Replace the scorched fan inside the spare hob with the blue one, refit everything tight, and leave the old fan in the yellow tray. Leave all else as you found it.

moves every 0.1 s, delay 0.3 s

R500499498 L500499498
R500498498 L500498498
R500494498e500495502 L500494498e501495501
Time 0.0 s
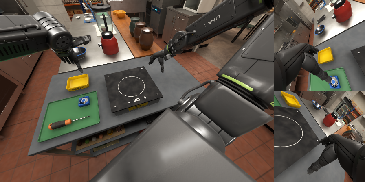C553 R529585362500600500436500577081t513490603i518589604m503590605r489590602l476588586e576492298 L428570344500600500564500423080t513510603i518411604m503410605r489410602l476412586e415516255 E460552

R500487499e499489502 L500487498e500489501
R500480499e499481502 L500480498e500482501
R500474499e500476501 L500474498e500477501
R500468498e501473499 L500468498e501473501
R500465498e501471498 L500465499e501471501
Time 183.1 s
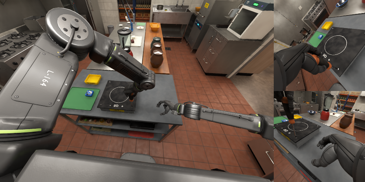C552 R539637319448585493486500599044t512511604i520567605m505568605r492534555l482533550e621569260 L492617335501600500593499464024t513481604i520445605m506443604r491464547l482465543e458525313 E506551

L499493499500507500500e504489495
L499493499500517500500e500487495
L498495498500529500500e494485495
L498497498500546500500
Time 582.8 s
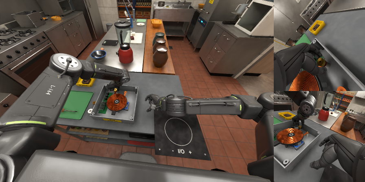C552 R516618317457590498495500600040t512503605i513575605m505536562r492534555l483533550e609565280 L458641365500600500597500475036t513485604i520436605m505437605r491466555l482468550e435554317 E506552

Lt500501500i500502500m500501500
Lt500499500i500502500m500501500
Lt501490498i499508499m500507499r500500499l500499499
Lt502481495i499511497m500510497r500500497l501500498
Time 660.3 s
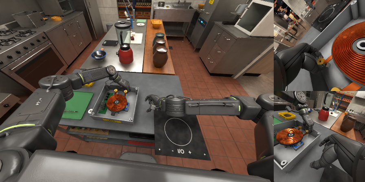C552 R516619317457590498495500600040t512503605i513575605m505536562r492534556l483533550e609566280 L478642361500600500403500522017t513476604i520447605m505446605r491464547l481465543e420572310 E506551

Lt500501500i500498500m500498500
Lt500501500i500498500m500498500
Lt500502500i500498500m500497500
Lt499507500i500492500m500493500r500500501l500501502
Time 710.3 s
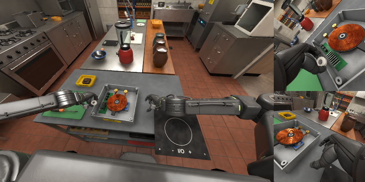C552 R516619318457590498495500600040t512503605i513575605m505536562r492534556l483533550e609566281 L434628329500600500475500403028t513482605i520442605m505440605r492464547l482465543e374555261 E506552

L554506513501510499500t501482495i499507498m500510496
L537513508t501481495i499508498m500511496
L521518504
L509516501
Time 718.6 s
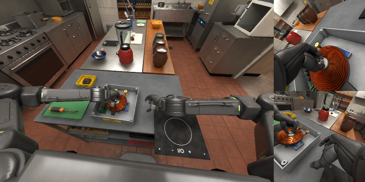C552 R516619318457590498495500600040t512503605i513575605m505536562r492534556l483533550e609566281 L465636338500600500456500410011t512473604i520450605m505449605r492466556l482467550e390562291 E506552

Li501497501
Lt501498500
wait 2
L499505499t502498500m500497501
L499498499t502502501i501493501m500494502
L499489499t502509501i501486501m499487502
L500479500t502517501i501479500m499480501
L500467499t500516500i500485499m499483499
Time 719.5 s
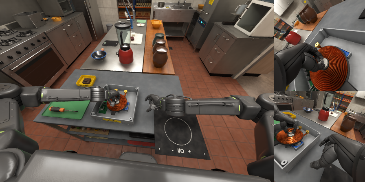C552 R516619318457590498495500600040t512503605i513575605m505536562r492534556l483533550e609566281 L465636338500600500456500410011t512473604i520449605m506449605r492466556l482467550e390562291 E506552

L500461497t499510499i499494499m500493498
L500469498t499503499i499501500m500501499e497484498
hold
L501493499t499500500i500502500
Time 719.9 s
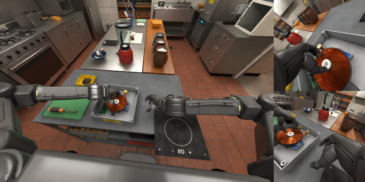C552 R516619317457590498495500600040t512503605i513575605m505536562r492534556l483533550e609566280 L465629337500600500456500410045t514487605i521430605m505430606r492466556l482467550e389560289 E506551

hold
hold
hold
hold
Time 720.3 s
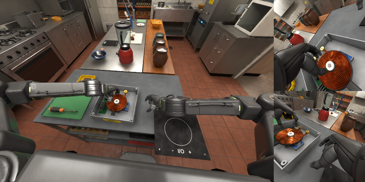C552 R516619317457590498495500600040t512503605i513575605m505536562r492534556l483533550e609566280 L465623337500600500456500410044t513489604i520432605m505432605r492466556l482467550e387556288 E506552

R500495499e500496500 L500495499e501496501
R500488499e500488500 L500488499e501489501
R500479499e500479500 L500479499e501479501
R500471499e500471500 L500471499e500472501
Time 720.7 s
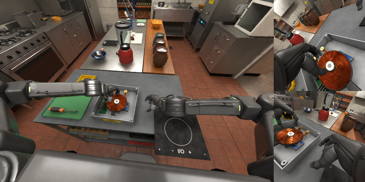C552 R516619317457590498495500600040t512503605i513575605m505536562r492534556l483533550e609566280 L465623337500600500456500410044t513489605i520433605m505432605r492466556l482467550e387556288 E506552

R500464498e500467501 L500464499e500468500
R501465499e500467501 L500464499e500469500
R501469499e500471500 L501469499e500472501
R500471499e500472500 L501471499e501473501
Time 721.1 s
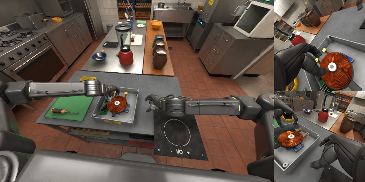C552 R516619317457590498495500600040t512503605i513575605m505536562r492534556l483533550e609567280 L465623337500600500456500410044t513489605i520433605m505432605r492466556l482467550e387557288 E506552

R500471499e500472500 L501471499e501472501
R500473499e499472500 L500473499e501472501
R500480498e499477500 L500480498e502475502
hold
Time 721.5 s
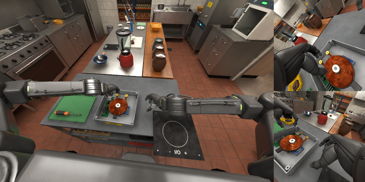C552 R516617317457590498495500600040t512503605i513575605m505536562r492534556l483533550e609566280 L465622337500600500456500410044t513489605i520433605m505432605r492466556l482467550e387557288 E506552

L500495499
hold
hold
hold
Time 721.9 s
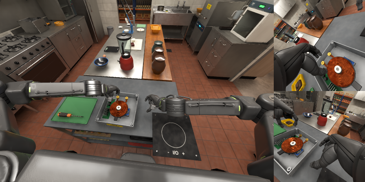C552 R516619317457590498495500600040t512503605i513575605m505536562r492534556l483533550e609566280 L465624337500600500456500410044t513489605i520433605m505432605r492466556l482467550e387557288 E506551

hold
hold
B494498500
B481495500
R501498497 B467492501
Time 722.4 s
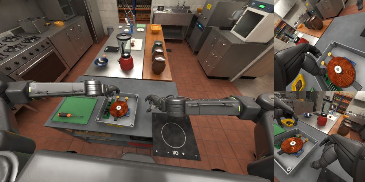C552 R516619317457590498495500600040t512503605i513575605m505536562r492534556l483533550e609566280 L465623337500600500456500410044t513489605i520433605m505432605r492466556l482467550e387556288 E506551

B462491501
B467491501
B480495500
hold
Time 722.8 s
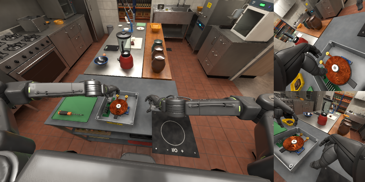C552 R516620316457590497495501600040t512503605i513575605m505536562r492534556l483533550e609566277 L465624335500600499456499410044t512489605i520433605m505432605r492466556l482467550e388556284 E506551

hold
hold
hold
hold
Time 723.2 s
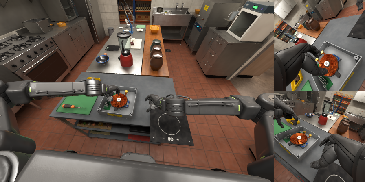C551 R515619319456590499495499600040t512503605i513575605m505536562r492534556l483533550e608566285 L464623339500600501456501410044t512489605i520433605m505432605r492466556l482467550e387556293 E506552

hold
hold
hold
hold
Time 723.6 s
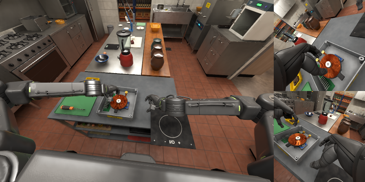C552 R516619317457590498495500600040t512503605i513575605m505536562r492534556l483533550e609566279 L465624336500600499456500410044t512489605i520433605m505432605r492466556l482467550e388556286 E506551

hold
hold
hold
hold
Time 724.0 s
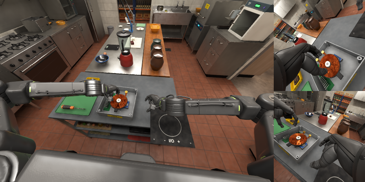C552 R516619318457590498495500600040t512503605i513575605m505536562r492534556l483533550e609566280 L465624337500600500456500410044t512489605i520433605m505432605r492466556l482467550e388556288 E506552

Lt500503500i499496501m500505498
Lt500509501i497489501m499518489
Lt500516500i494482500m499528474
Lt500518499i494483498m500524466
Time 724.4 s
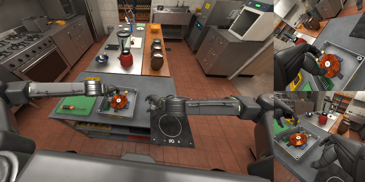C552 R516619317457590498495500600040t512503605i513575605m505536562r492534556l483533550e609566280 L465623337500600500456500410044t512489605i520433605m505432605r492466556l482467550e387556288 E506552

Lt500513498m501514472
Lm500503483
Lm501502492
Lm500501495
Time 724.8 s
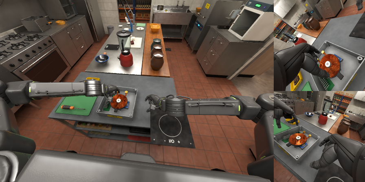C552 R516619317457590498495500600040t512503605i513575605m505536562r492534556l483533550e609566280 L465624337500600500456500410054t512503605i515415605m504459581r492466556l482467550e388556288 E506551

R505502499t501496500i500504500 L504501498500499499500
R522510495501501501500t501491500i500510500 L517506491500497495500
R542519491501502502500t500487498i500513498 L531512483499495490500
R557526488502502503500 L542516477499493487500
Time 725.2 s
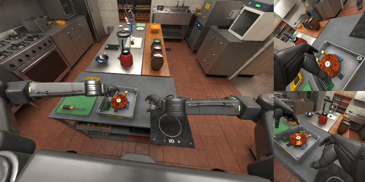C552 R516619317457590498495500600040t512503605i513575605m505536562r492534556l483533550e609566280 L465623337500600500456500410060t512510603i513411604m505463564r492466556l482467550e387556288 E506552

R564529486502502503500t500494499e536497440 L547517474499492485500
R565530486502503503500 L548518474499492484500
R565531486502503503500 L547519474498492484500
R564531487502503503500 L547519475498492484500e524536512
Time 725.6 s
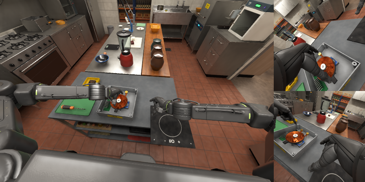C552 R526624316455589500497499600057t513492603i513586605m505536562r492534556l483533550e617567270 L473627333508600499460502408060t512510603i513411604m505464562r492466556l482467550e390560290 E506551

R564531487502502502500 L547519474498492484500e528539510
R564530487502503502500 L547519474499492484500e529541507
R563530486502503502500 L546519474499492484500e530543503
R558528487502503503500 L543517476499493485500
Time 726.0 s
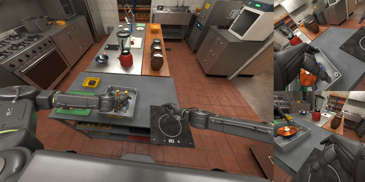C552 R546634312452588503500496600059t513489603i513585605m505536562r492534556l483533550e625566251 L488633325525597498469506405060t512510603i513411604m505464562r492466556l482467550e397571295 E506552

R553526488 L539516478499493487500
R545522489501501502500 L532513482499494489500
R533517491 L523511486499495491500
R522512492 L515508490500497493500
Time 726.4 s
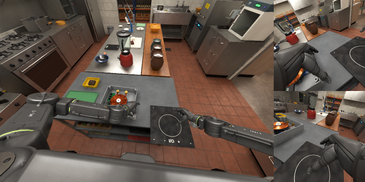C552 R566643309449586508504493600059t513489603i513585605m505536562r492534556l483533550e628564237 L503639317541591500479509403060t512510603i513411604m505464562r492466556l482467550e406584297 E506551

R514509495501500501500 L510507493500498495500
R514508495501501500500e496517478 L507507494500498496500
R516508495500502500500e494520475 L507507495500498496500
R519507494e493519473 L507507495500498497500
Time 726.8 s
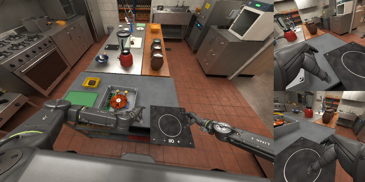C552 R578649306448585509504493600059t513489603i513585605m505536562r492534556l483533550e628566231 L513642313551586502486510402060t512510603i513411604m505464562r492466556l482467550e412594295 E506552

R519507495500502500500e492520475 L507506495500498496500
R519507495501502500500 L507506495
R527511494 L508515494500499497500
R542519492502502501500 L509528494e513514494
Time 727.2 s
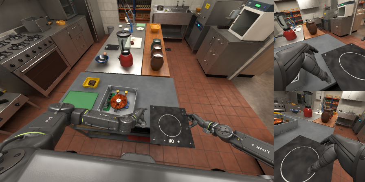C552 R583652305447584509505493600059t513489603i513585605m505536562r492534556l483533550e626572224 L516645311554584502488510401060t512510603i513411604m505464562r492466556l482467550e415597293 E506551

R554525489502503502500 L507541494e514517491
R561528486502503503500 L504549496e514518489
R548523488502503502500 L501541497
R528514492 L499526498
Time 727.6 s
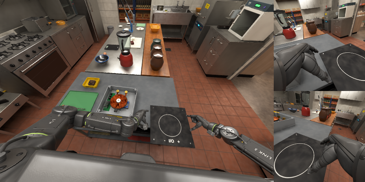C552 R591656304447584510506492599059t513489603i513585605m505536562r492534556l483533550e622580216 L519649310557582503490511401060t512510603i513411604m505464562r492466556l482467550e417601291 E506551

hold
hold
R500500499500500500500
hold
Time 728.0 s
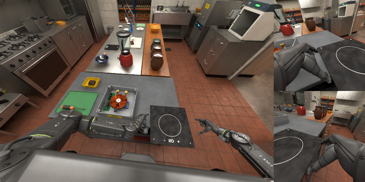C552 R607663301445582514510490599059t513489603i513585605m505536562r492534556l483533550e615592211 L520663309557582503490511401060t512510603i513411604m505464562r492466556l482467550e420606288 E506552

hold
hold
hold
hold
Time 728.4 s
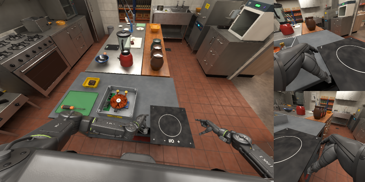C552 R608664300445582514510490599059t513489603i513585605m505536562r492534556l483533550e615592211 L520664309557582503490511401060t512510603i513411604m505464562r492466556l482467550e421606288 E506551

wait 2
R497511500502500500500 L501512500501500500500
R495523500503500499500 L502524500502500500500
R494533501505500499500 L503533499504500499500
R493535501505500499500 L503535499505500499500e515516487
R493531500505500499500 L503531499505500499500
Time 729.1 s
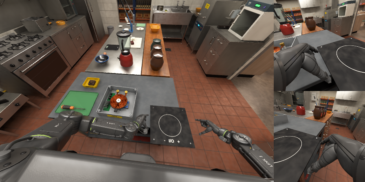C552 R608665300445582514510489599059t513489603i513585605m505536562r492534556l483533550e614593211 L520664309557582503490511401060t512510603i513411604m505464562r492466556l482467550e421607288 E506551

R493525500505501499500 L503525498505499500500
R492517499504505499500 L504518498504495500500
R491510500503509500500 L507511497503490500500
R489505499502514500500 L509505497502486500500
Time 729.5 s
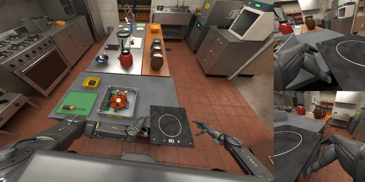C552 R607675301445581518510484598059t513489603i513585605m505536562r492534556l483533550e607603214 L521675310558581507490515402060t512510603i513411604m505464562r492466556l482467550e425612284 E506552

R488502499501516500500 L510502497501484500500
R491500499501513500500 L507500498501487500500
R494499499 L504500498
Lt505500500
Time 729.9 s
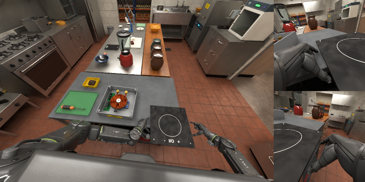C552 R604680301447581526517481597059t513489603i513585605m505536562r492534556l483533550e602607212 L523680309557581515498519402060t512510603i513411604m505464562r492466556l482467550e430616279 E506551

R497499500500501500500
Rt506500501 Lt508501501
Rt507501501 Lt509501501
Rt508501501 Lt510501501
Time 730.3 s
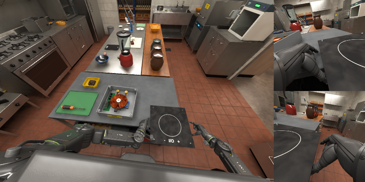C552 R603680302450581532528480594059t508489603i513585605m505536562r492534556l483533550e600608209 L525680309555581521509520402060t507510603i513411604m505464562r492466556l482467550e434619277 E506552

R497498500498501500500t509502501 L501498499498500499500t511500501
R498496501492501502500t510502501 L502495500492500499500t512500501e499495508
R497493502487500504500t511501501 L502492501486499498500e496492513
R497491502483500505500t512500501 L501490502482499498500t513500501
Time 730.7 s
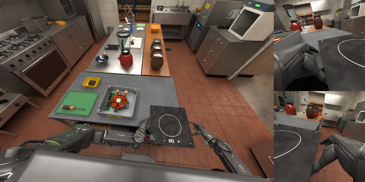C552 R603680302450581532528480594060t508489602i513585605m505536562r492534556l483533550e600608209 L525680309554581522509520402060t508511603i513411604m505464562r492466556l482467550e434619276 E506551

R497490501481501506500t513500501 L501489502480499498500t514500501
R498490500480501506500t515500501 L501489501479499497500t515500500
R498491499481500505500t516500501 L503489500480501497500t515501500
R497493499485494503500t518499500 L505492499486507498500t516502500
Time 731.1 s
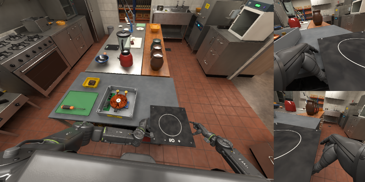C552 R602679302448582523528491596058t507490603i513585605m505536562r492534556l483533550e608601212 L525679309555583512509509401060t508510603i513411604m505464562r492466556l482467550e433617279 E506551

R495496499491488501500t518499500 L507494500491513499500
R492498499495484501500t518499500 L509496499495517500500t516503499e503484521
R491498499498484500500t517498499 L508496499498517500500t516502499e504485520
R492495499501488500500 L507493498502512499500t516502499e503490513
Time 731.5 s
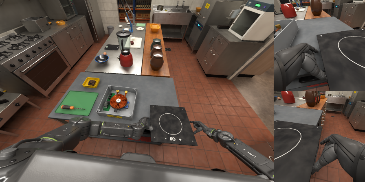C552 R602676302443582506525511596057t508491603i513586605m505536562r492534556l483533550e618590221 L525677309557582494507488401059t510509603i513411604m505464562r492466556l482467550e430613283 E506552

R494492498504494500500t516498499 L505490497505506499500t515501499
R494489497507498500500i503504499 L505487496507502499500
R494487496509499499500 L504485496509501499500
R494483497511500499500t510500499i505505499 L504482496511501498500t510499500i506500501
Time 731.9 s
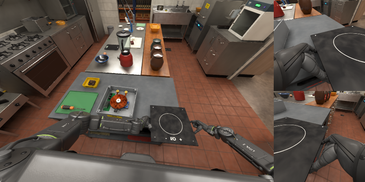C552 R601676302443582494509514599058t514490604i511586604m505536562r492534556l483533550e618591225 L526676309554582482490485402061t514511603i511411604m505464562r492466556l482467550e430609289 E506551

R494482497511500499500t509500499i506505499 L504481496512500498500t509498500
Rt508500499i507505499 L504485496509500498500t508498501i507499501
R494492498505500500500t507499499i507505499 L504490497i508499501
R495496499i508504499 Lt506498501i508500501
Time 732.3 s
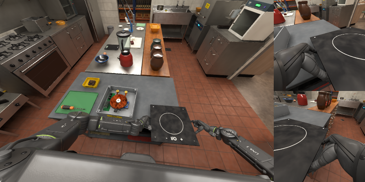C552 R601673301443582500507505600060t517489603i509587604m505536562r492534556l483533550e618590221 L526673309555583488488494401063t517513602i509411603m505464562r492466556l482467550e428609288 E506551

Rt506498499 Lt506497501i509500501
Ri508503500 Lt506497501
Ri508503500 Lt505497501i509501501
Rt506498499i509503500
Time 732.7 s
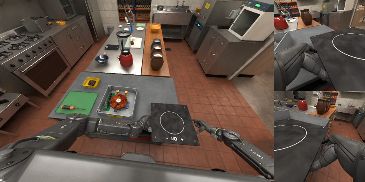C552 R601670301444582506508498600060t517490603i510589603m505536562r492534556l483533550e618590218 L526670309556583495488501401062t516512603i510411603m505464562r492466556l482467550e427610286 E506552

Rt505498499 Lt504498500
Rt503498499i509501501 Lt504499500i509501501
Rt502498499 Lt503499500
R494491499t500499499i508499501 L504490497t504500500
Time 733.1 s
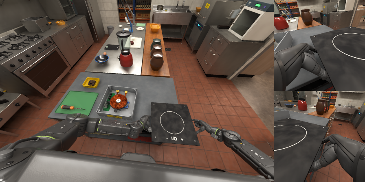C552 R601670301444582506508498600061t517490603i511591603m505536562r492534556l483533550e617590217 L526670309556583495489502401061t516510603i512410603m505464562r492466556l482467550e427610286 E506551

R494481499501498499500t500499499 L504480497t503501500i509502502
R494472499t500499499i509498501 L503471498e497490511
R492468499t499500499i509497502 L502467498502503499500t501501500i509503502e496488513
R488469501t501499500i509497502 L497468500t501500500
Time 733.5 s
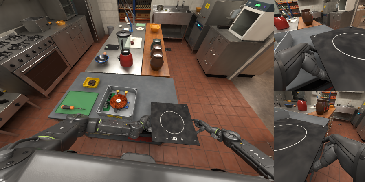C552 R601669301443582507509498600062t515489603i512591603m505536562r492534556l483533550e618589217 L526670309556583495489501401059t516509604i512410603m505464562r492466556l482467550e427610286 E506552

R481474504502497500500t498500500i509497502 L491473503t500500499
R473480508t502500500i509495502 L482479508t500500499i509502501
R465487512501498500500t500501500i509495502 L474486512t500500499
R458492514t504500500 L468491515
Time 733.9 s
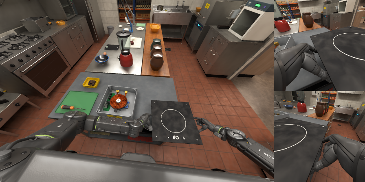C552 R600661302444583507509498600063t513489602i512592602m505536562r492534556l483533550e622581216 L526661309556583496489503401061t515511603i513411604m505464562r492466556l482467550e425608289 E506551

R453495516t499501500i509496502 L464495517t501501499i509502501e469478503
R455496515t501501500 L465496516501504500500t499500499
R459496514t504500501i510496502 L469497514t502500499
R464496511t504500500i510494502e504486541 L474497512t499500500
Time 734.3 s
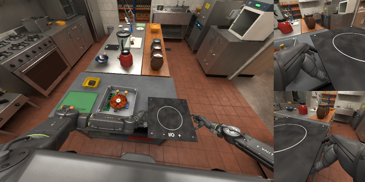C552 R592657305444583508510497599061t511489602i512589603m505536562r492534556l483533550e624577220 L518657313556583496490503401060t514510603i513411604m505464562r492466556l482467550e417603289 E506552

R465496511501498500500t505500500i510493502e502485544 L475497511t501500500i509504502
R462496512t504500500i510493503 L471496513t504500500i510505502
R459498514i510493503 L467496515t504500500i510507503
R456498515i509491503 L464496517500505499500i510508503
